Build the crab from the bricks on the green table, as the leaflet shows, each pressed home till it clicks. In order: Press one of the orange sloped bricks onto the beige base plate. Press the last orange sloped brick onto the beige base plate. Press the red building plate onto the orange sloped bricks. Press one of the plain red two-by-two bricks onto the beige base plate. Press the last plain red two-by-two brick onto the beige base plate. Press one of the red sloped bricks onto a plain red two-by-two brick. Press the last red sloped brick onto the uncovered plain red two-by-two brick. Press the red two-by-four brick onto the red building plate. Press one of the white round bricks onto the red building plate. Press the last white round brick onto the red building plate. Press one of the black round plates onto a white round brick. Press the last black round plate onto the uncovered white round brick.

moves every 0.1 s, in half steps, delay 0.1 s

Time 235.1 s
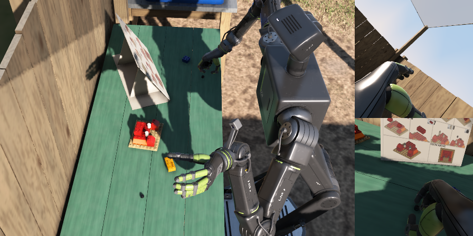C548 R546866652493593463401499517013t517527607i517567608m506543574r490540566l479539560e605757651 L503720405402484490485535592096t515512623i521394624m504394625r487393622l472396602e569806408

hold
R487510506
R476522514501498497500
R472526516
R478526515
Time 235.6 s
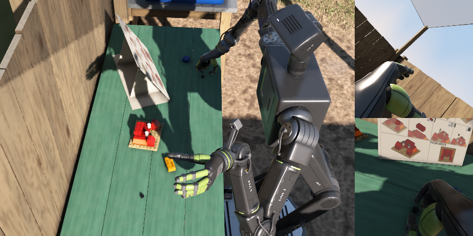C548 R542870655495593463401501516013t517527607i517567608m506543574r490540566l479539560e598761651 L503720405402484490485535592096t515512623i521394624m504394625r487393622l472396602e569806408

R486522509
R496518502
R502512499
R501508497e495510498
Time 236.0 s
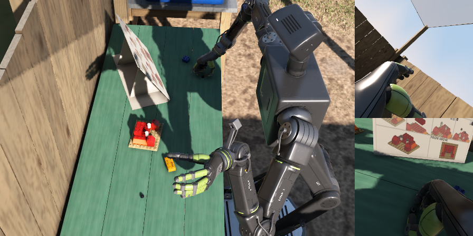C548 R540875656495593463401501516013t517527607i517567608m506543574r490540566l479539560e591764651 L503720405402484490485535592096t515512623i521394624m504394625r487393622l472396602e568806408

Re499506498
hold
hold
Rt501505500i501495500
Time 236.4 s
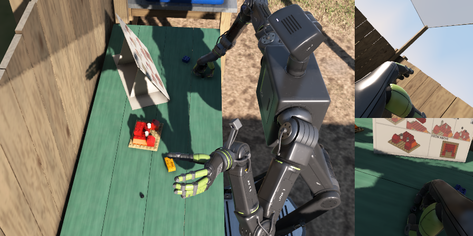C548 R540875656495593463401501516013t517527607i517567608m506543574r490540566l479539560e591765651 L503720405402484490485535592096t515512623i521394624m504394625r487393622l472396602e568806408

R502498499
Ri501495500
Ri500495500
Ri500495500
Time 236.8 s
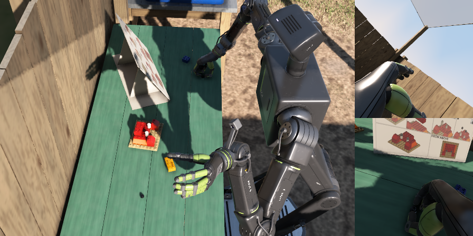C548 R540875656495593463401501516005t518532607i518561608m506543574r490540566l479539560e591765651 L503720405402484490485535592096t515512623i521394624m504394625r487393622l472396602e568806408

Rt500501500i501495500
Rt500503500i501495500
Rt500500499i500499499
Rt500502498i500497498m500500499r500500498l500500499
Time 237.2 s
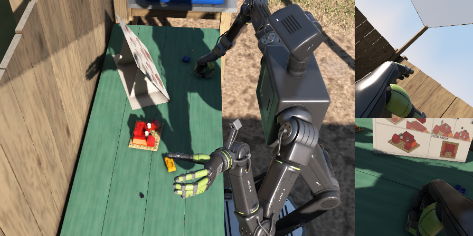C548 R540875656495593463401501516003t518532607i519558609m506543574r490540566l479539560e591765651 L503720405402484490485535592096t515512623i521394624m504394625r487393622l472396602e568806408

Rt500503497i500496497m500500497r500500497l501500497
Rt500505498r500500497
Ri501495498m500500497r500500497l501500497
Rt500504498m500500497r500500497
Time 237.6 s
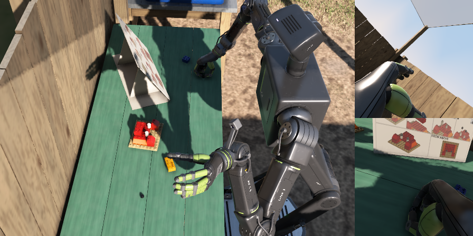C548 R540875656495593463401501516003t518533607i518558608m506543571r490540563l479539557e591765651 L503720405402484490485535592096t515512623i521394624m504394625r487393622l472396602e568806408

Rm500500497r500500497l500500498
hold
R501496497i501495497m500500497r500501498l500501498
R501490497
R502482499
